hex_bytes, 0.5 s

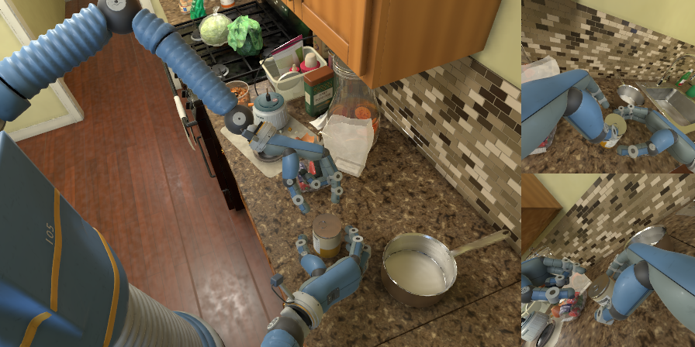R 66 902 523, -6 35 94, 100 0 7, 104, tips 26 8 198, 37 138 200, 7 137 200, -22 137 194. L 52 821 596, 21 70 -68, -96 0 -29, 37, tips 26 -31 198, 27 -119 200, 11 -70 119, -19 -65 107. Camera 1914, -10 75 65, 99 13 0

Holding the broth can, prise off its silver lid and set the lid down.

77A7FD8DB7F283C8126998038397FF7FF7A08008017988018017978008197FC95380A767817C10800800800800800800800800800800800800
